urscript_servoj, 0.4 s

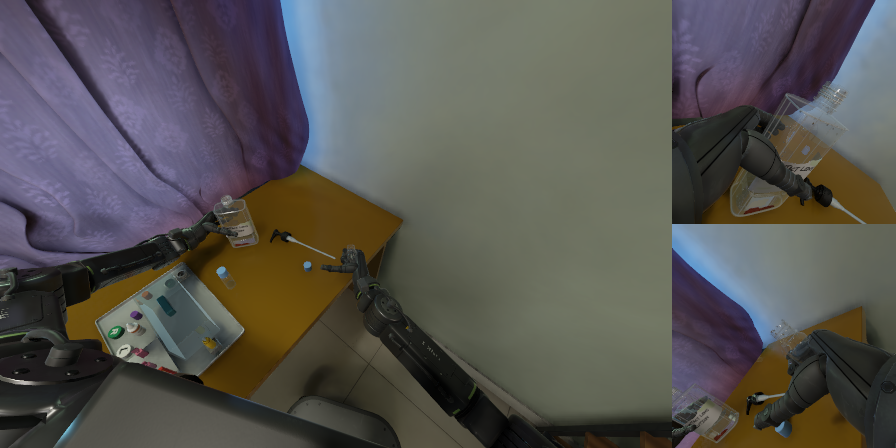R joints 15 14 -56 95 -44 -20 151, 479 116 866, 26 96 -14, 96 -26 -2, 29, tips 13 -12 102, 14 28 52, 4 31 57, -8 27 50, -20 33 46. L joints 27 68 -66 63 34 43 114, 524 442 851, 45 -85 -27, -89 -45 -8, 80, tips 12 7 104, 18 -85 105, 3 -85 105, -11 -86 102, -23 -84 88. Torso joints 730. Base. Head 14 49. Camera 129 21 1397, 64 16 -75, 25 -97 0
servoj([0.2557, 0.2512, -0.9748, 1.6617, -0.7693, -0.3426, 2.6331]) # right
rq_move(164) # right
set_thumb([0.013, -0.012, 0.102]) # right
set_index([0.014, 0.028, 0.052]) # right
set_middle([0.004, 0.031, 0.057]) # right
set_ring([-0.008, 0.027, 0.050]) # right
set_little([-0.020, 0.033, 0.046]) # right
servoj([0.4781, 1.1916, -1.1518, 1.0956, 0.5964, 0.7561, 1.9949]) # left
rq_move(3) # left
set_thumb([0.012, 0.007, 0.104]) # left
set_index([0.018, -0.085, 0.105]) # left
set_middle([0.003, -0.085, 0.105]) # left
set_ring([-0.011, -0.086, 0.102]) # left
set_little([-0.023, -0.084, 0.088]) # left
set_torso([0.730])
set_base([0.000, 0.000, 0.0000])
set_head([0.2509, 0.8489])

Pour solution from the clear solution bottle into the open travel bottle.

servoj([0.2565, 0.2517, -0.9753, 1.6615, -0.7681, -0.3430, 2.6329]) # right
rq_move(150) # right
set_index([0.014, 0.033, 0.047]) # right
set_middle([0.004, 0.035, 0.050]) # right
set_ring([-0.008, 0.030, 0.046]) # right
set_little([-0.017, 0.035, 0.046]) # right
servoj([0.4612, 1.2660, -1.1733, 0.9797, 0.5593, 0.9237, 2.1095]) # left
rq_move(2) # left
set_thumb([0.012, 0.007, 0.105]) # left
set_index([0.018, -0.086, 0.106]) # left
set_ring([-0.011, -0.087, 0.102]) # left
set_little([-0.024, -0.085, 0.087]) # left
set_base([0.000, 0.000, -0.0002])
set_head([0.2483, 0.8484])
